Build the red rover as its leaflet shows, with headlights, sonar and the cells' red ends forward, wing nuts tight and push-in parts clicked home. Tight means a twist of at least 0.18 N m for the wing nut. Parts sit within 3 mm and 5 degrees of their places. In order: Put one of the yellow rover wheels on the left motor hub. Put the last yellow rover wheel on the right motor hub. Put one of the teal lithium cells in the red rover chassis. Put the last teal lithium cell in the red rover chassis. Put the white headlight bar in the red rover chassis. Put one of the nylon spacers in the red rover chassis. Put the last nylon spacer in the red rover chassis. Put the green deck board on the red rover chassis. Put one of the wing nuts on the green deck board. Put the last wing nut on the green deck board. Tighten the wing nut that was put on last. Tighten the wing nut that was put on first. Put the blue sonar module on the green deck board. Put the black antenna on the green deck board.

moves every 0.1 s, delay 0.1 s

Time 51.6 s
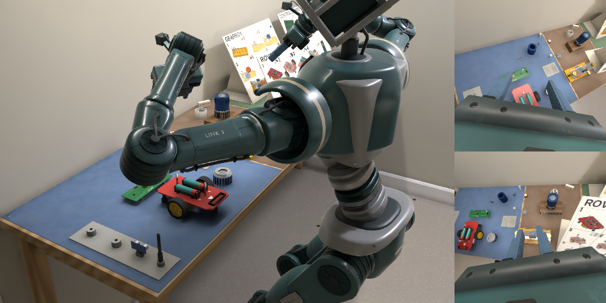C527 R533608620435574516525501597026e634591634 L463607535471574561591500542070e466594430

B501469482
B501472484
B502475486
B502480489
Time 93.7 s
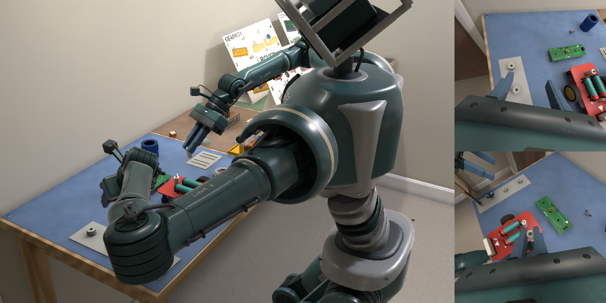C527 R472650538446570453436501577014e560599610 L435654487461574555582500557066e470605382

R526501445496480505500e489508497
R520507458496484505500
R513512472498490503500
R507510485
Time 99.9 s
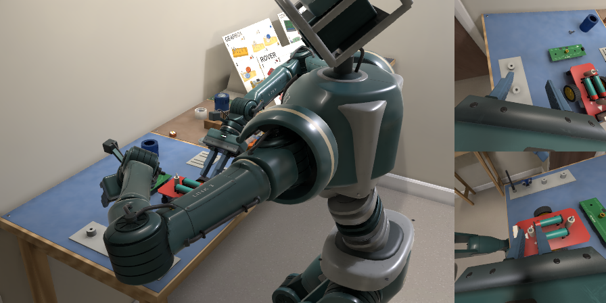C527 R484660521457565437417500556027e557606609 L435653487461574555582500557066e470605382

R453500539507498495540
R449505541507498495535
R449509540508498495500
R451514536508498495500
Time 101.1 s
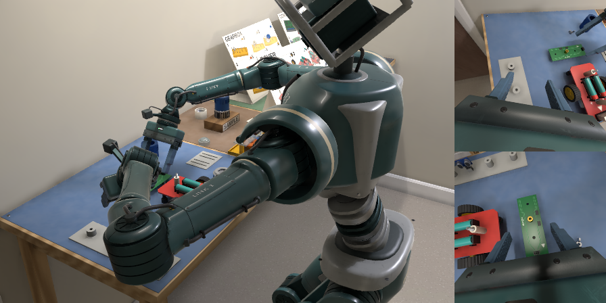C527 R443670548470581449413500550080e531611593 L435653487461574555582500557066e470605382

hold
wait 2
R496507496500501500500
R493515492
R491520489
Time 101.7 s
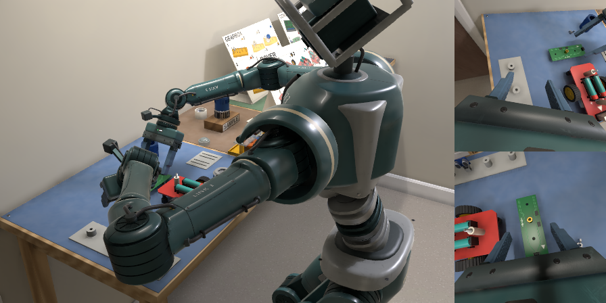C527 R442672547470581449414500551080e531612593 L435653487461574555582500557066e470605382

R491519488
R493518489
R494515491
R497509495
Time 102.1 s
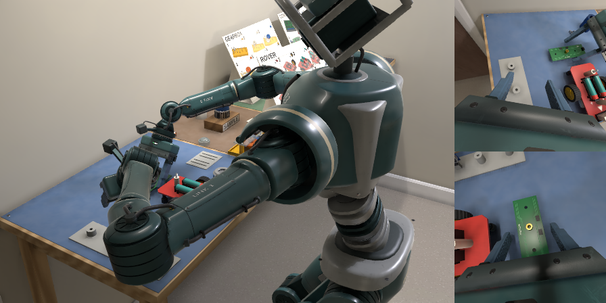C527 R439680542470581449414500551080e527616587 L435653487461574555582500557066e470605382

hold
hold
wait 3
R500500500500500500465
hold
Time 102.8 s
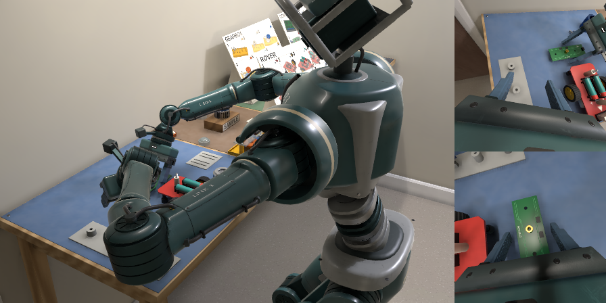C527 R439681541470581449414500551080e526618586 L435653487461574555582500557066e470605382

hold
hold
hold
hold
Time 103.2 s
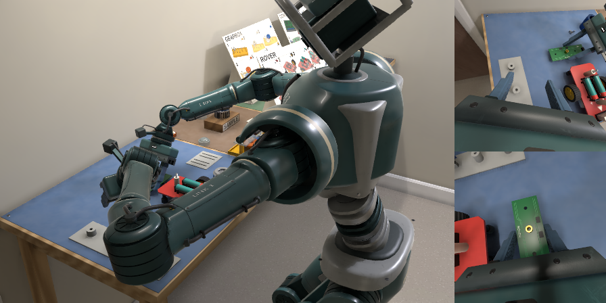C527 R439681541470581450414500551055e526618586 L435653487461574555582500557066e470605382

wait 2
R500487500500502499500e501486504
R502473499501505498500
R508462495503515496500
R516461491504525493500e507445514 L500500500
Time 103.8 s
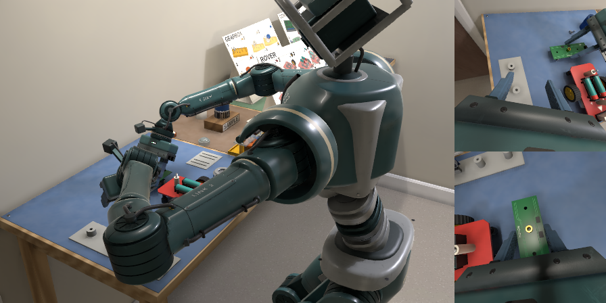C527 R439676541469582451416501554055e526612588 L435653487461574555582500557066e470605382

R520463488504530493500
R523470487504531494500
R524477486503531495500
R524479486502531497500
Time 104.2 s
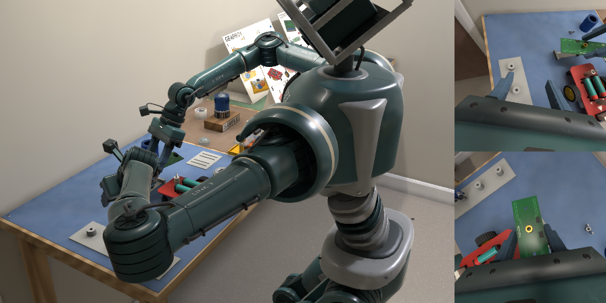C527 R447661537461587471442502582055e528589591 L435653487461574555582500557066e470604382

R525483485502531499500e500464486
R526485485502531500500e498483490
R528488483502534502500e493503493
R530490482502538505500e485514490
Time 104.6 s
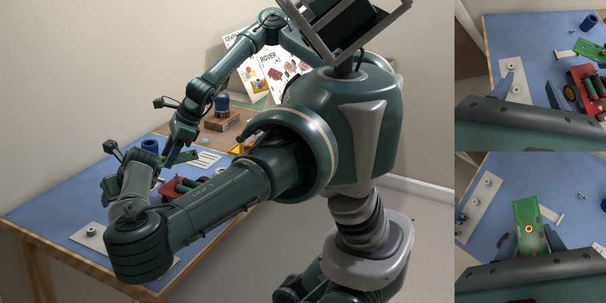C527 R457654531455589493482499598055e529575586 L435653487461574555582500557066e470605382

R531497481501540507500e478513481
R530504482501538509500
R524515486501530508500
R515522491500518506500
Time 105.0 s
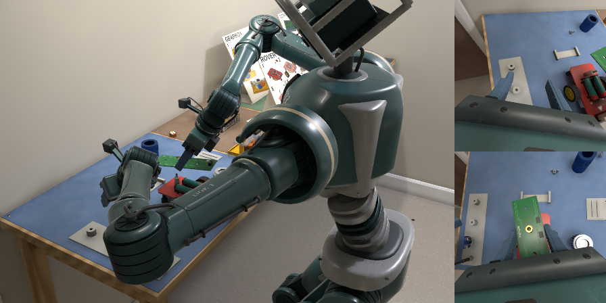C527 R470652525450584521536498593055e521579579 L435653487461574555582500557066e470605382

R507519496500508503500
R503510499
hold
hold
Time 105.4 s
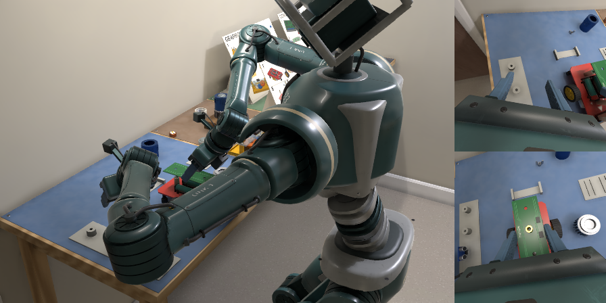C527 R474659523450581530550499586055e516583573 L435653487461574555582500557066e470605382

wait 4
R500501500
R500503500
R501504500500501501500
R501504501
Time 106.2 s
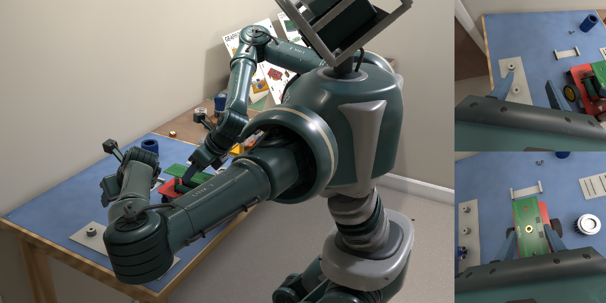C527 R475659523450581530550499586055e516584573 L435653487461574555582500557066e470605382

R501505501
R500505500
R500505500
R500505500
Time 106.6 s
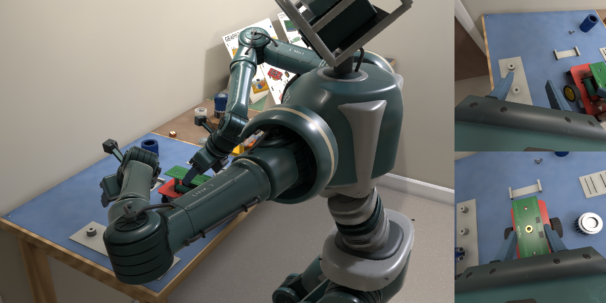C527 R475661523450581530551500586055e516585573 L435653487461574555582500557066e470605382

R500505500
R500505500
R500505500
R500505500
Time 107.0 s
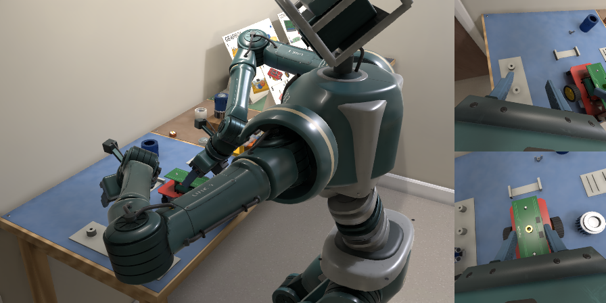C527 R475663523450581530551500586055e515586573 L435653487461574555582500557066e470605382

R500504500
hold
hold
R500500500
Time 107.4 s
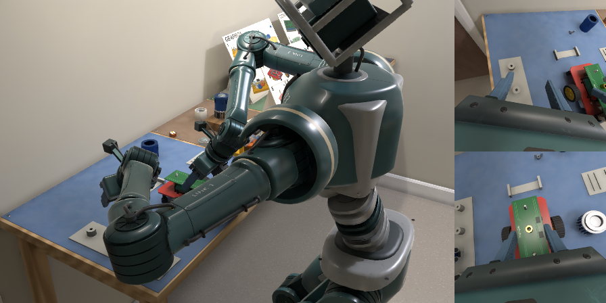C527 R475665523450581530551500586055e515587573 L435653487461574555582500557066e470605382

hold
R500500500500500500515
R500500500500500500513
hold
hold
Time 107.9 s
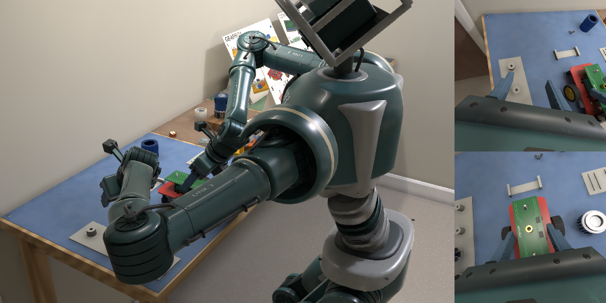C527 R475665523450581530551500586068e515587573 L435653487461574555582500557066e470605382

hold
hold
R507486501500498500500e505487504 L500503515499496499482
R514473505500496501500e513477513 L501506531498493498500
R518473525500493501500e529475533 L501508547498491498500
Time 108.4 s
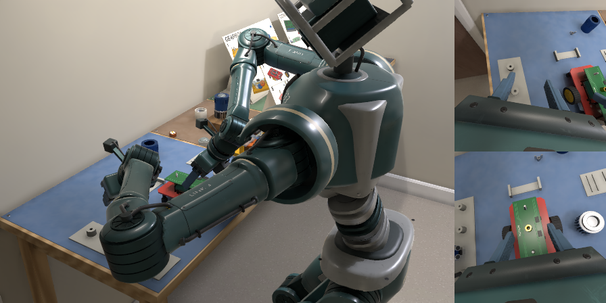C527 R477661523449581529549500587068e516586573 L435654490460575553580500560056e468606384

R519483546500490502500e546482549 L501509554498490498500
R520490559500489502500e561486556 L501510559498489498500
R520494561501489502500 L502511558498490498500
R519495560501489502500 L501511557499490498500
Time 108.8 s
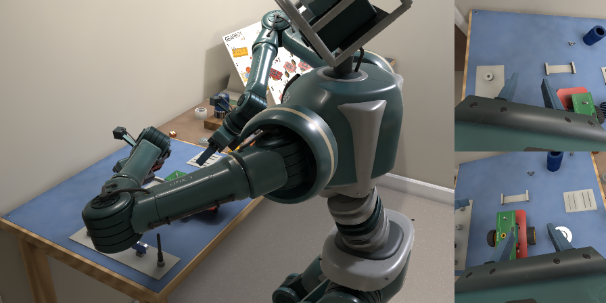C527 R484654542443579522537501593068e532577591 L435658513455577545571499571048e454614409

R518496560501489502500e585503538 L501511557499490498500
R518497561501490502500e590510529 L500512557499491499500
R517498561501490502500e592527520 L500512557498491499500
R517499558501491503500e588538510 L499513556499491499500
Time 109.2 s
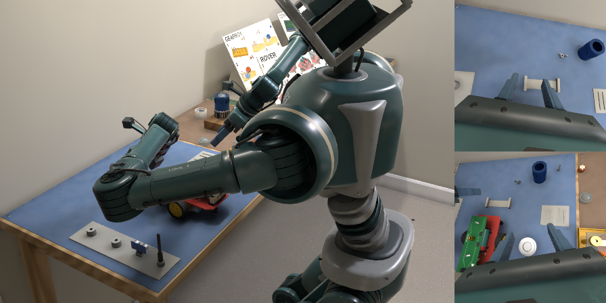C527 R490653567438577513522502598068e567579609 L434663536452579537560499580048e450619438

R516500554502491503500e575537500 L498514556499491499500
R512499544502493502500e553526495 L497515551499491500500
R509499533502495502500 L496515546499492500500
R505500518501497501500 L494515535500494500500
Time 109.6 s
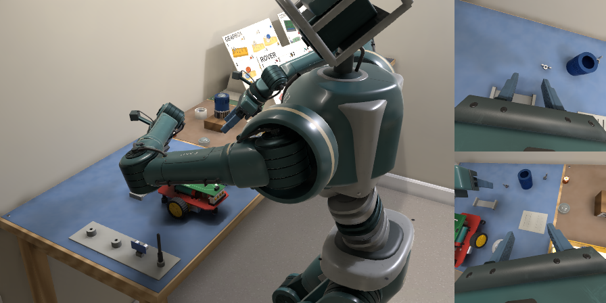C527 R495653588434575506511501599068e598593612 L433668559448581529549500587048e455622465

L493514523
L495509511501499500500
L497504503
L499501500500500500500
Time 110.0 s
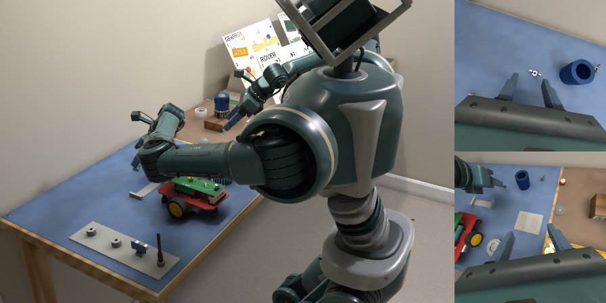C527 R496653591433574506509501600068e602594611 L431673568447581526545500589048e462622478

hold
L500500500
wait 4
L498504505500506500500
L496508510500512500500
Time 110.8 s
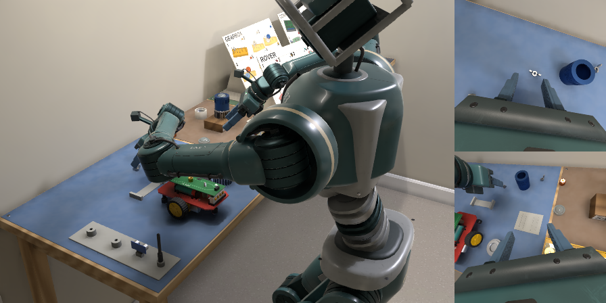C527 R496653590433574506509500600068e602594611 L431673568448581526545500589048e462622478

L493514513500514500500
L491517513500512500500
L491518510500507500500
L492515506
